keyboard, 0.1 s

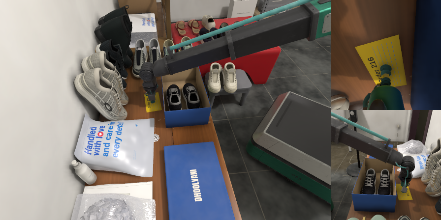R -108 684 639, 0 100 0, 99 0 13, 0. Camera 1101, -5 76 65, 100 6 0

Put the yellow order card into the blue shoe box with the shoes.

> a1 r17
